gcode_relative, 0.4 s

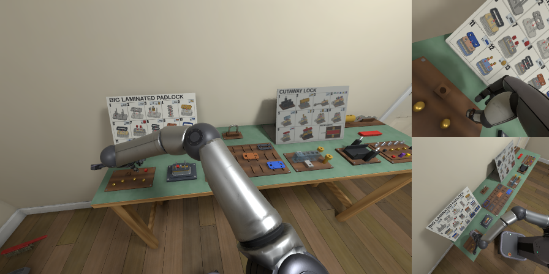R 609 0 46, 0 0 -100, 86 -51 0, 8, tips 13 24 105, 13 54 105, 6 36 62, -8 34 56. Base. Head -32 40. Camera 123 -46 543, 65 -41 -64, -53 -85 0

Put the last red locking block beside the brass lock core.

G91 G1 X-0.8 Y-16.1 Z0.3 A0.0 B0.0 C-2.9 S8.9
